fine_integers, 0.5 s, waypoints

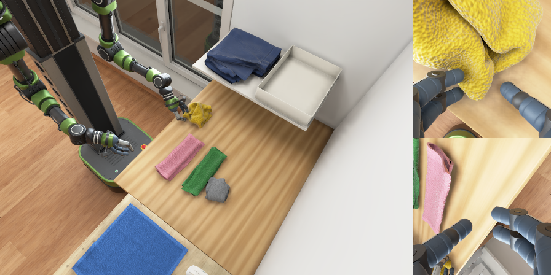R 436 -107 88, 51 39 -77, -60 -48 -64, 21, tips 0 -20 145, 12 19 147, -12 19 146. L 464 269 24, 43 31 -85, 59 -81 0, 39, tips 0 29 146, 12 -28 147, -12 -28 147. Base. Camera 1077 -370 1241, -30 43 -85, 77 64 5
43642,-10667,8812,-22444,10860,-4038,2114,0,-1951,14523,1152,1858,14671,-1151,1888,14625,46389,26854,2352,-27250,-8845,-7841,3942,0,2876,14577,1151,-2761,14651,-1152,-2792,14709,0,0,0

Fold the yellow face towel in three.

43642,-10664,8813,-22442,10857,-4043,2144,0,-1943,14526,1152,1852,14670,-1151,1887,14617,46410,26821,2273,-27252,-8841,-7849,2712,0,2087,14578,1151,-2136,14653,-1152,-2055,14708,-11,8,1
